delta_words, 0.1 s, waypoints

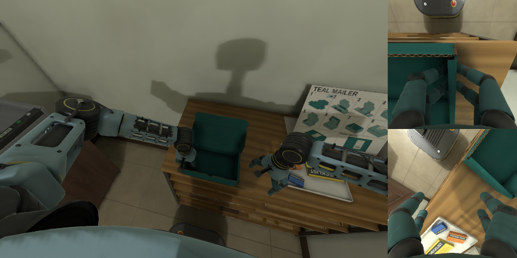R 274 567 201, -1 100 0, -41 0 91, 98, tips 19 -57 131, 19 57 131, -19 57 131, -19 -57 131. L -31 657 306, 3 100 7, -97 1 25, 3, tips 19 10 128, 19 -9 128, -19 -9 128, -19 10 128. Base. Camera 1546, 0 79 61, 100 0 0

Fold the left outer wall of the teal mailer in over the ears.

R right 76 down 2 away 31 cw 16 open 1t500500500i500501501m500501500r500500501 L down 3 away 3 tipaway 0 close 3t500480489i500528482m500529481r500469480 B500500500
